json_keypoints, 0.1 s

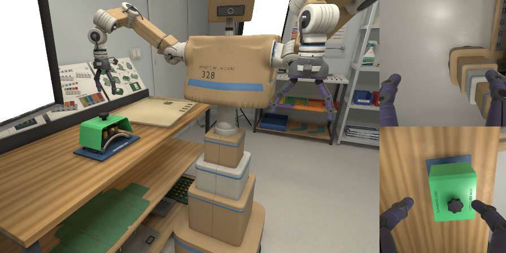R 318 -496 260, 1 0 -100, 14 99 0, 89, tips 0 -53 146, 0 53 146. L 389 332 285, 0 0 -100, 0 -100 0, 126, tips 0 75 146, 0 -74 147. Base. Camera 1048 320 485, -82 -42 -38, -45 89 -2
{"right": {"points": [317.1, -495.1, 379.6, 310.8, -549.7, 259.7, 326.0, -441.5, 259.5], "thumb": [0.0, -53.4, 145.8], "index": [0.0, 52.6, 146.4]}, "left": {"points": [388.9, 332.4, 404.6, 388.6, 259.3, 284.7, 388.5, 405.4, 284.5], "thumb": [0.0, 74.6, 146.0], "index": [0.0, -74.0, 146.6]}, "base": [0.0, 0.0, 0.000]}

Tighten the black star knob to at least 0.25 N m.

{"right": {"points": [312.0, -497.9, 383.8, 312.1, -553.0, 263.9, 312.8, -443.4, 263.6], "thumb": [0.0, -53.1, 145.5], "index": [0.0, 52.6, 146.2]}, "left": {"points": [388.9, 332.5, 404.6, 388.7, 259.4, 284.6, 388.6, 405.5, 284.6]}}
